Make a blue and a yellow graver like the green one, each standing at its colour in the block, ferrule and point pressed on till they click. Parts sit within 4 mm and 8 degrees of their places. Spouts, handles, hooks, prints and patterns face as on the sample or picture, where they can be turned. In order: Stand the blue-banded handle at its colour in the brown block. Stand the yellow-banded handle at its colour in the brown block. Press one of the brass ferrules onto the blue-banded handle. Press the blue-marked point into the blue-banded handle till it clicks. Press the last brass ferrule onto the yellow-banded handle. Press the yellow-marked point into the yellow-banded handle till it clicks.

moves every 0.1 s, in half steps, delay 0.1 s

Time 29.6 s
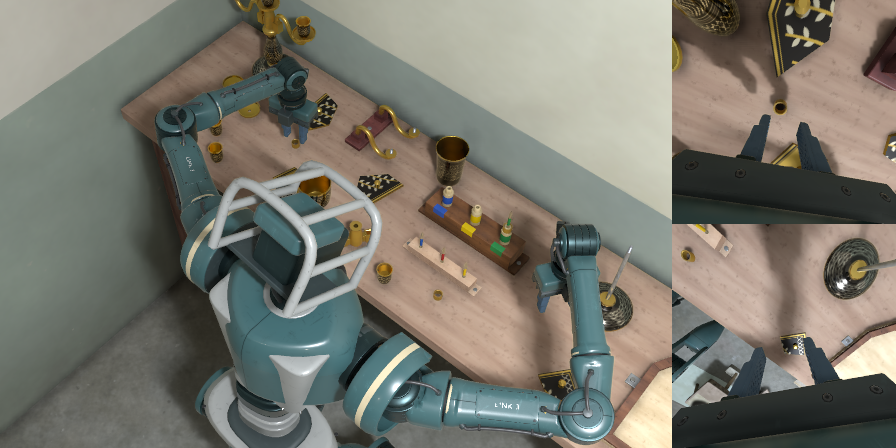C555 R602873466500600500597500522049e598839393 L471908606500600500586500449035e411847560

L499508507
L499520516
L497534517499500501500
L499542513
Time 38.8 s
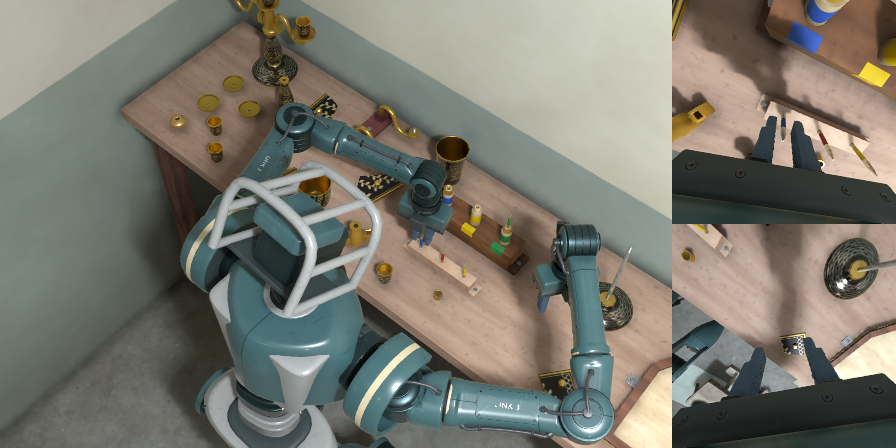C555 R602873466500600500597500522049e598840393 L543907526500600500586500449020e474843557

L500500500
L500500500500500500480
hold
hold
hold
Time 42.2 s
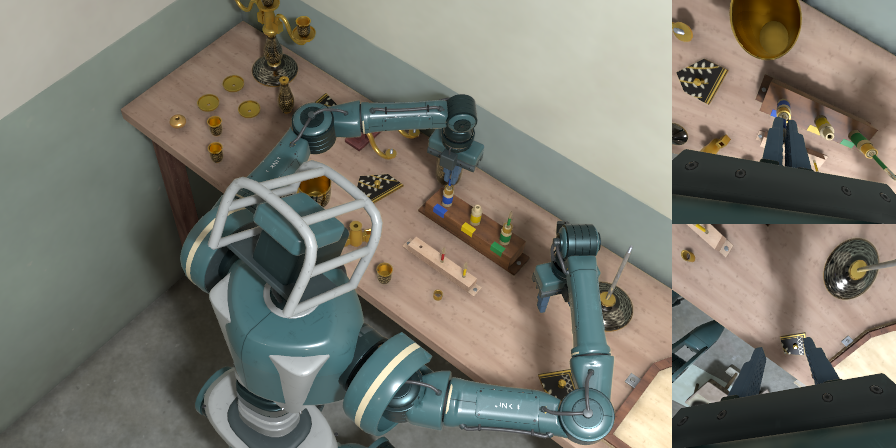C555 R602873466500600500597500522049e598839393 L560885552500600501586501449005e485835549

L501536501500500500500
L501538501
hold
hold
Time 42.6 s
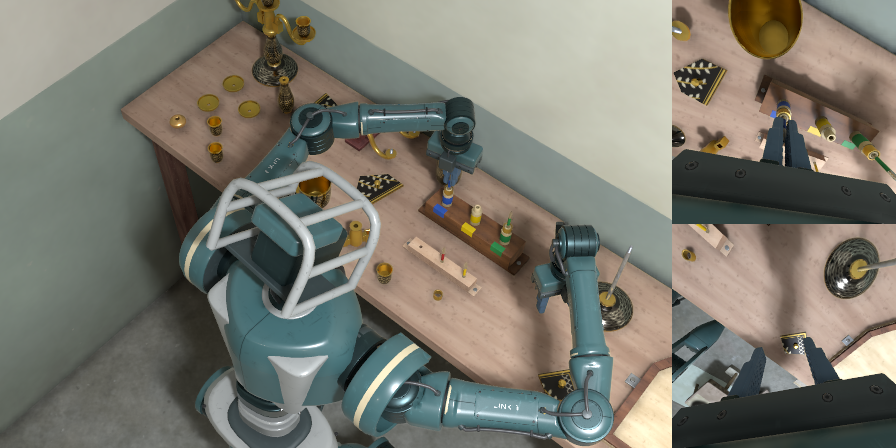C555 R601873465500600500597500522049e598839393 L560886552501600501586500449005e484836550

L501520501
L501504501499500501513
L501502501
L500494500
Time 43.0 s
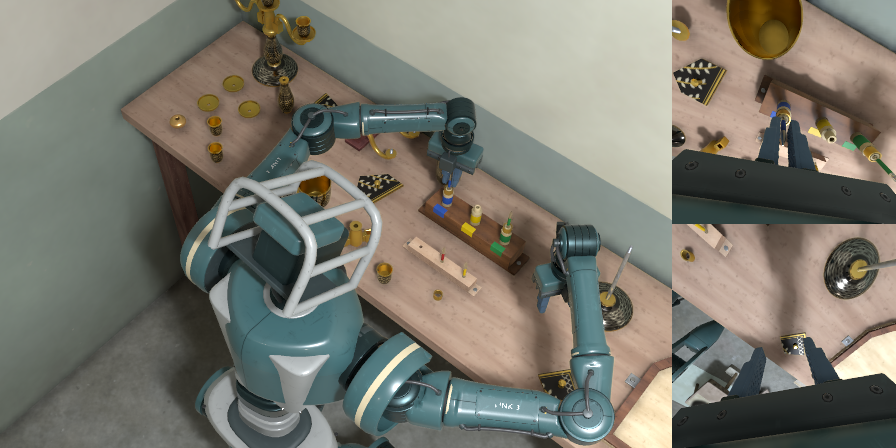C555 R602873466500600500597500522049e598840393 L560887552500600501586501449016e484837550

L499494499
L500496500500500500516
L500486500
L500468497
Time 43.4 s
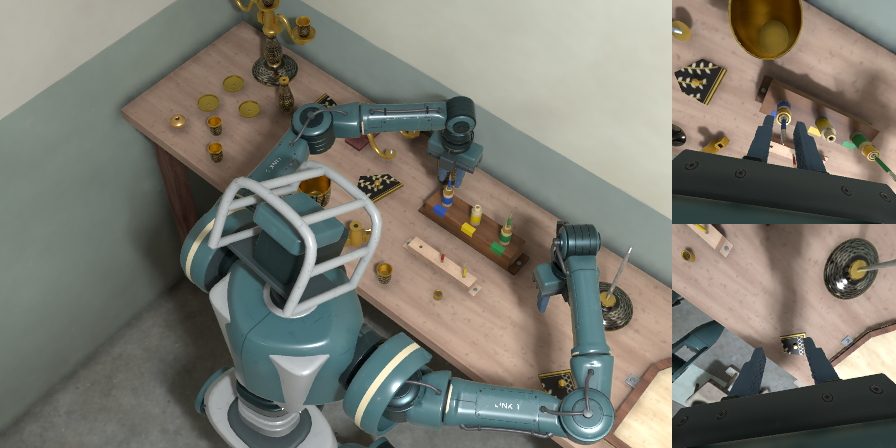C555 R602873466500600500597500522049e598839393 L560886552500600501586501449031e484836550

L500444483
L495436465e497464492
L491460432e493468496
L486498403
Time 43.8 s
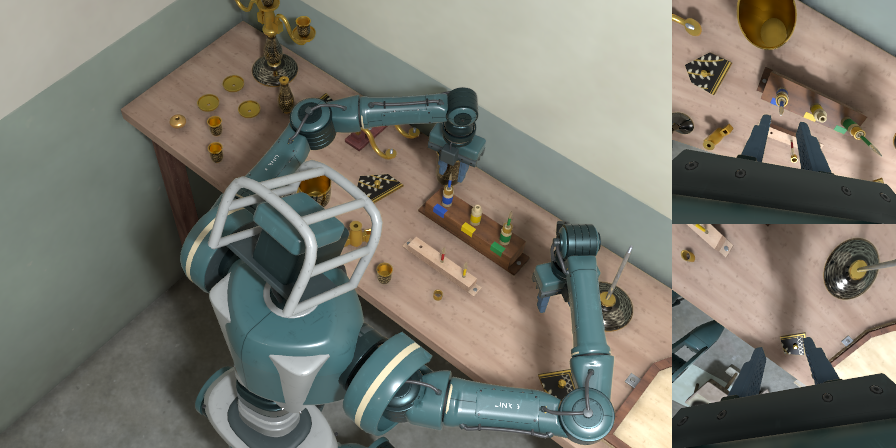C555 R602873466500600500597500522049e598839393 L559875547500600501586500449034e484831549

L486530391
L486548394
L486560400
L488566404e520522491
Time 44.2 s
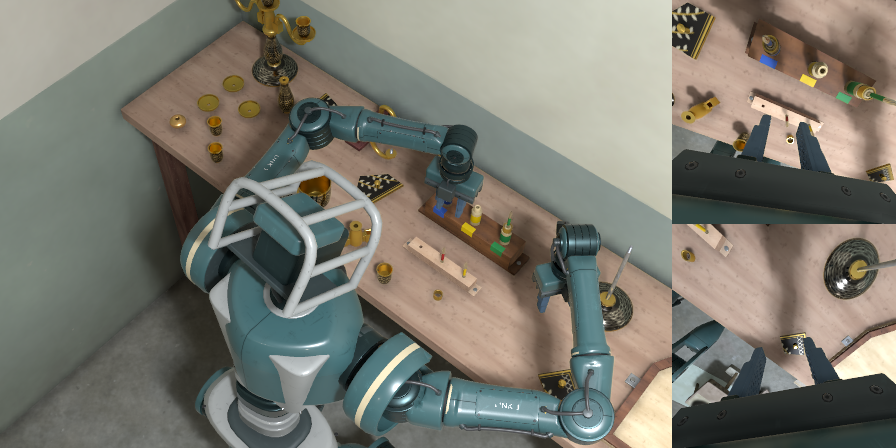C555 R602873466500600500597500522049e598840393 L556882525500600501586501449034e484831549

L488574410499498501500e523526488
L488578415e525530486
L489582425e527536484
L491578435e524534484
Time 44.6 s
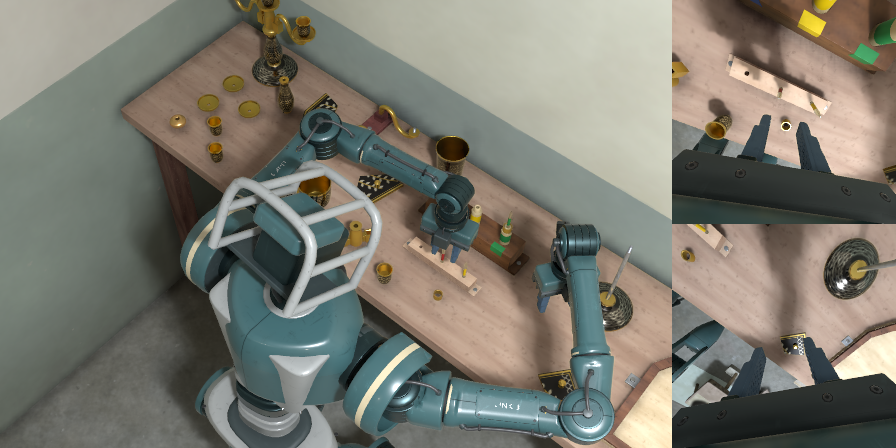C555 R602873466500600500597500522049e598840393 L553897506499600501586501449034e489837546

L494562455
L497540475
L498520490
hold
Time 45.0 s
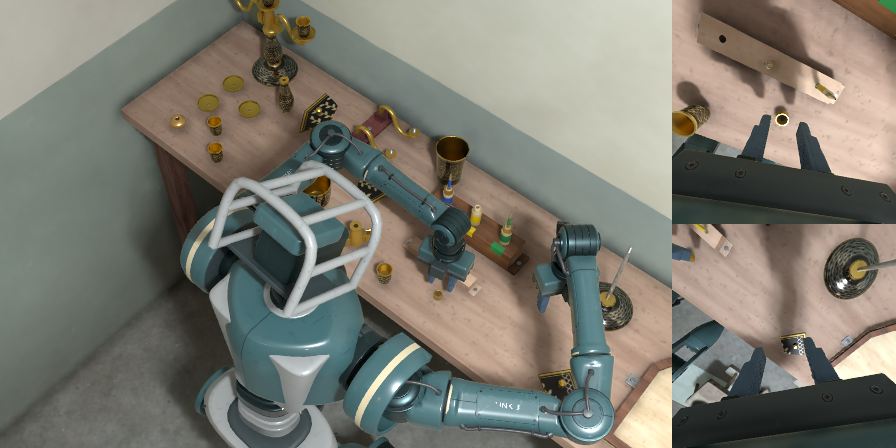C555 R602873466500600500597500522049e598840393 L551909498499600500586501449034e493843544

hold
hold
L497508497
L494520494
L494532494499500499500
